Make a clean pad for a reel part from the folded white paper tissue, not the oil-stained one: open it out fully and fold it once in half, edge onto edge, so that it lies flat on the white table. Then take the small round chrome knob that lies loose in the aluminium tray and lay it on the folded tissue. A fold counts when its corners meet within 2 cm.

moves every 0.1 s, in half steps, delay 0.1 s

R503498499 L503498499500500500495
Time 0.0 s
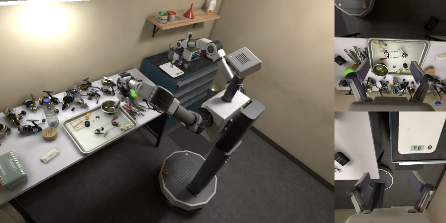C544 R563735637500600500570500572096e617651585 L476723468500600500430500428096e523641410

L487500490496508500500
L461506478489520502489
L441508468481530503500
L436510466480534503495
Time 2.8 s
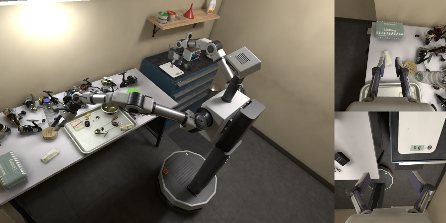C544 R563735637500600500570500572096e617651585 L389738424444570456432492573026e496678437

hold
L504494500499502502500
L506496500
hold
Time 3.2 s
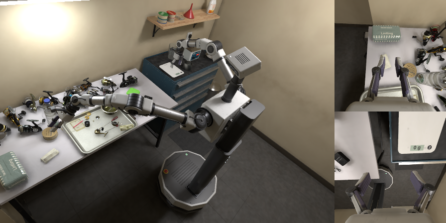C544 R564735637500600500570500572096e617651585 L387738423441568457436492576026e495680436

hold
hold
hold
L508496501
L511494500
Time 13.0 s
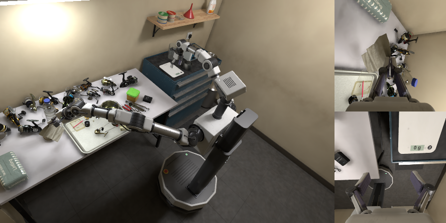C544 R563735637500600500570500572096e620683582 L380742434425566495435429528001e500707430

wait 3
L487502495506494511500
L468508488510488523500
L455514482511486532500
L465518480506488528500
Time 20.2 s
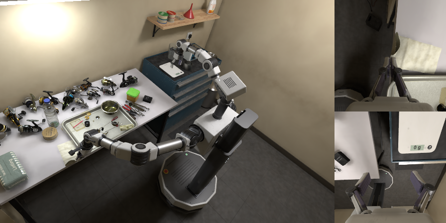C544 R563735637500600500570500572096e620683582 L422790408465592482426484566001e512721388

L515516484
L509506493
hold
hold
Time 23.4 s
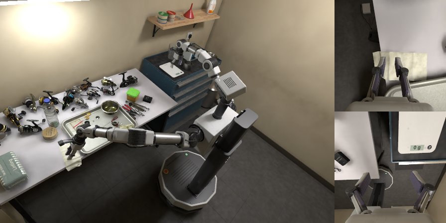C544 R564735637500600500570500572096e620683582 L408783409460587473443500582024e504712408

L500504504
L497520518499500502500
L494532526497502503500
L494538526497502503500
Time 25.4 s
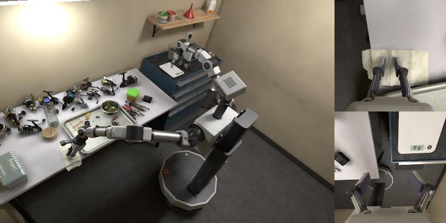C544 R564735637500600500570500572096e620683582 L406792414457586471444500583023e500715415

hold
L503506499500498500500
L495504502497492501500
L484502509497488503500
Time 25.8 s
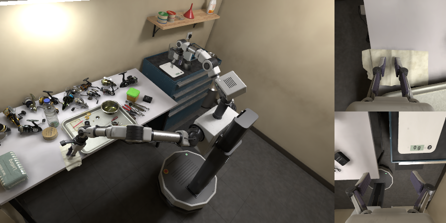C544 R564735637500600500570500572096e620683582 L405792414457585471443500582023e500715415

L476502512497484503500
L475502514499484502500
L475502514500484500500
L475502514500484500500
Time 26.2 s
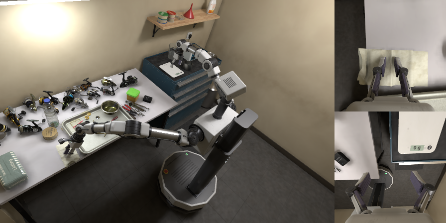C544 R563735637500600500570500572096e620683582 L400792416459584465435500576022e497718425

L476502512499484502500
L478498513499484502500
L490478513
L508458514
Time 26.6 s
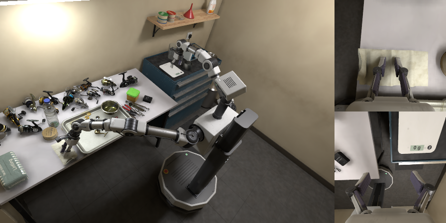C544 R563735637500600500570500572096e620683582 L395792419463584460427500568023e493729436

L534454513503500497500
L554470517507500494500
L563488520509500493500
L558496521509500493500
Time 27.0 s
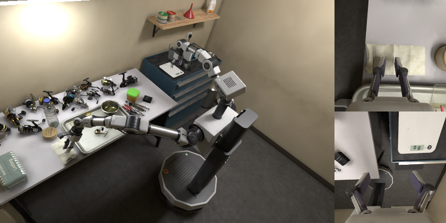C544 R564735637500600500570500572096e620683582 L401786422465586463427500568023e495719434

L540498513
L519498505501498496500
hold
L503498499501500498500
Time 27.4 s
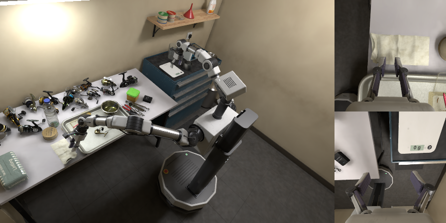C544 R563735637500600500570500572096e620683582 L407786425468588465427500568023e498712428

L503496499
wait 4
L504498501
hold
hold
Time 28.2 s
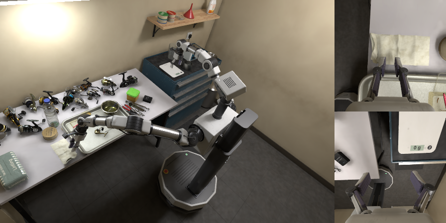C544 R563735637500600500570500572096e620683582 L407786425468588466427500568023e498712428

L504496501
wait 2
L500508504
L497518507
L497524507
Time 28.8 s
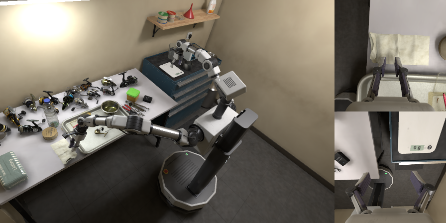C544 R564735637500600500570500572096e620683582 L406788426468588466427500568023e497713430

L500522506
L503520503
L504516501
L503508499
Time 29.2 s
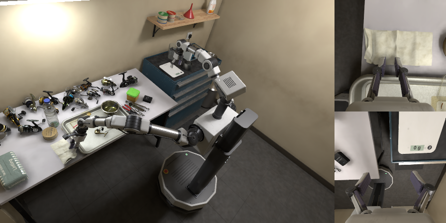C544 R563735637500600500570500572096e620683582 L406792427468588466427500568023e496716432

hold
hold
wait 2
L502502501500500500490
L502502501500500500490
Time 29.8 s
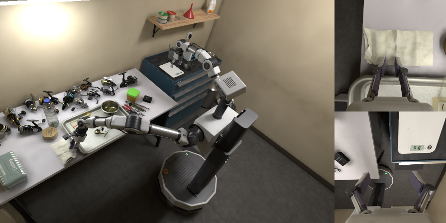C544 R564735637500600500570500572096e620683582 L406793427468588466427500568023e496717432

L503500499500500500490
L505500498500498500493
L506500496500498500494
L505498498500500500495
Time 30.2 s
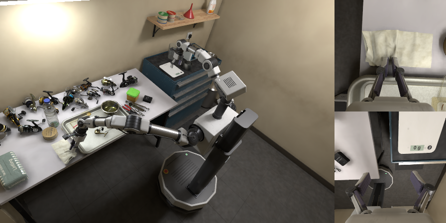C544 R563735637500600500570500572096e620683582 L405793427468588466427500568003e496717432

hold
hold
hold
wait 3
L500478494504500500500
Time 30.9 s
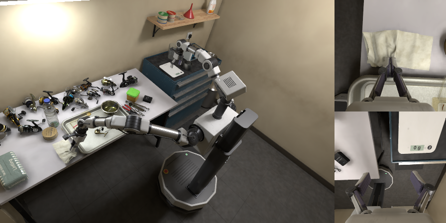C544 R563735637500600500570500572096e620683582 L406793427468588466427500568001e496716432

L494458487507502498500
L491444484510502497500
L489446483511504498500
L484448481511504500500
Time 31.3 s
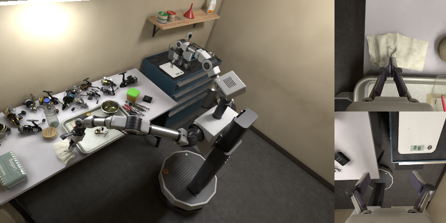C544 R563735637500600500570500572096e620683582 L404787424469590470428498569001e497715430

L482452476510504502500
L479458472507502505500
L476462467503504510500
L473464466500504515500
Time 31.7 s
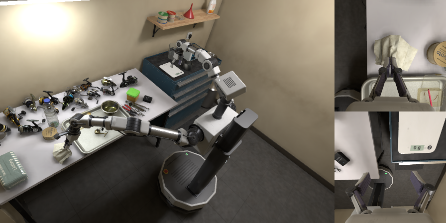C544 R563735637500600500570500572096e620683582 L400778420468592477429493570001e496717429

L473468466498506516500
L483480476497504512500
hold
hold
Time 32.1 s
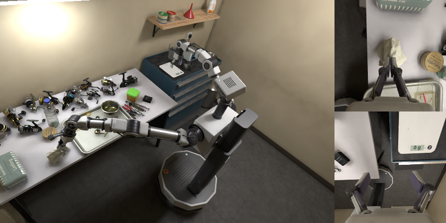C544 R563735637500600500570500572096e620683582 L394772413459588478433487573001e496720428

hold
hold
hold
hold
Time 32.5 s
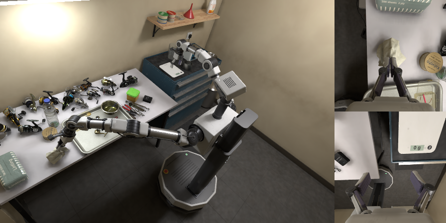C544 R563735637500600500570500572096e620683582 L394772414459588478433487573001e496720428

L508496501
hold
hold
hold
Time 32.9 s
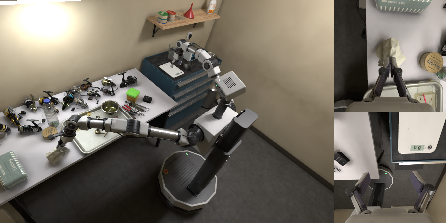C544 R563735637500600500570500572096e620683582 L394772414459588477433487573001e496719427

hold
hold
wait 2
L518516503499498497500
L531532508496496494500
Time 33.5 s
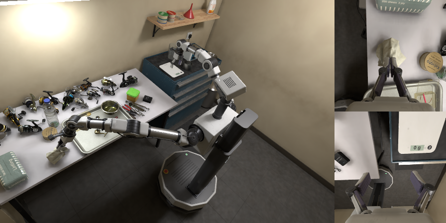C544 R563735637500600500570500572096e620683582 L395773414459588477432487572001e496719427

L538542513494494493500
L537540515494494493500
L537540516494496493500
L536540518494496493500
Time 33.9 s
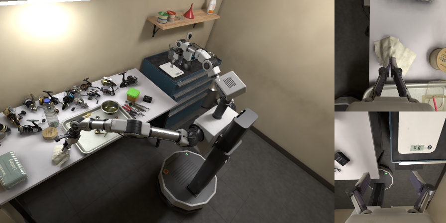C544 R563735637500600500570500572096e620683582 L401781416463589473429493570001e498715425

L532540521493496495500
L530540522493496497500
L524534522493496497500
L516526519
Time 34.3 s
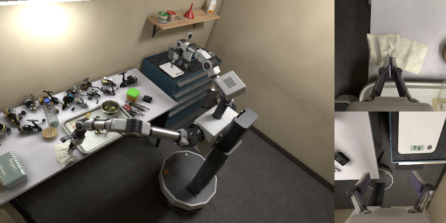C544 R563735637500600500570500572096e620683582 L406790421467588467427498569001e498714425

L510514513
hold
L504498500500500500500
hold
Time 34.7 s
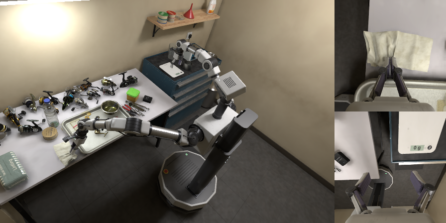C544 R563735637500600500570500572096e620683582 L407793423468588466427500568001e497715428

hold
hold
L503500503
L502502507500500500511
L500500511
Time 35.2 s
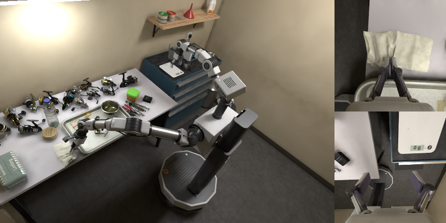C544 R563735637500600500570500572096e620683582 L407793423468588466427500568001e497715428

L500500511500500500521
L498502510
L498502510
L499502508
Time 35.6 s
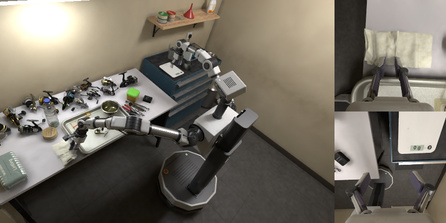C544 R564735637500600500570500572096e620683582 L406793425468588465427500568023e496716431

L502496505
L506474500
L513450494
L526442482506500496503
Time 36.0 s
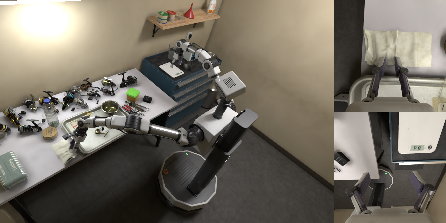C544 R563735637500600500570500572096e620683582 L406791426468588465427500568024e497715431

L540454469509500493505
L547472458511500489500
L545482457511500489500
L530490473
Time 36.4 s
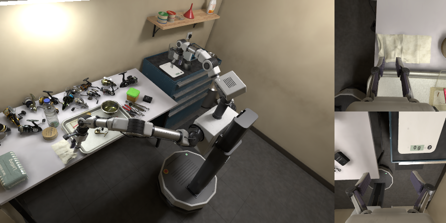C544 R564735637500600500570500572096e620683582 L412783421471591470427500568028e501709420

L515494489
hold
hold
hold
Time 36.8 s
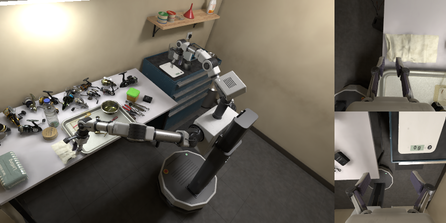C544 R563735637500600500570500572096e620683582 L415782418474593473427500568028e503708414

hold
hold
L503496499
L501496498
hold
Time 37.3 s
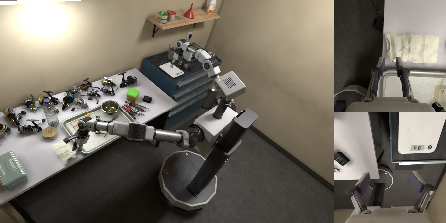C544 R563735637500600500570500572096e620683582 L415782417474593473427500568028e503708414

hold
L504496500
hold
L506500500505494498497
L507504505516486491500
L506506507524480488500
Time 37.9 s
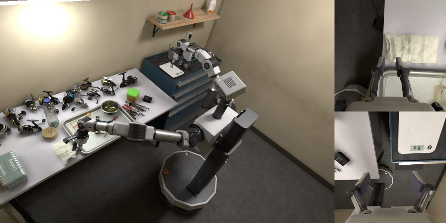C544 R563735637500600500570500572096e620683582 L415782417476594474425499566025e502709415

L507508509527478485500
L507508509527478485500
L507508509527478485500
L506514507521482489497
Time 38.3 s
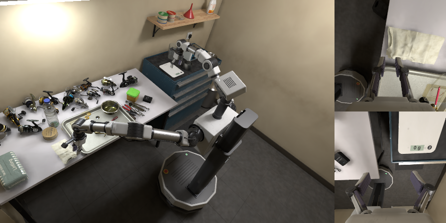C544 R563735637500600500570500572096e620683582 L416784419488598487417497556025e500713418

L507526505514490492500
L506532502507496498500
L506530500
L504520500
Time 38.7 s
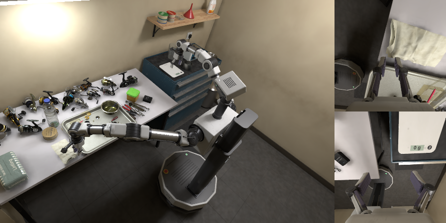C544 R563735637500600500570500572096e620683582 L416789420494600498412496548022e497719421

L504508500
L504500500
hold
hold
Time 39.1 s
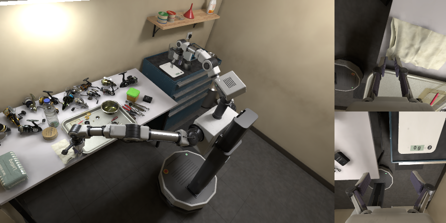C544 R563735637500600500570500572096e620683582 L416792420493600498412495548022e497720421

L504496500500500500477
hold
hold
hold
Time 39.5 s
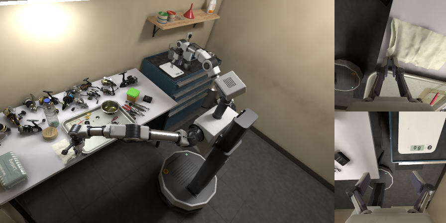C544 R563735637500600500570500572096e620683582 L416792420494600498412495548001e497720421

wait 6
L506498502
hold
hold
hold
hold
L502480494506488502500
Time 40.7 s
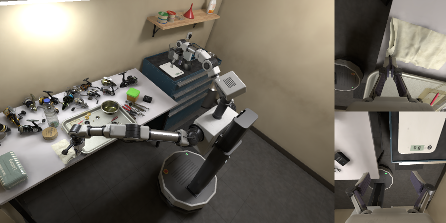C544 R563735637500600500570500572096e620683582 L416792420494600498412495548001e497720421

L500464489512476507500
L500456485516468508500
L500462483516468508500
L497466481516468508500
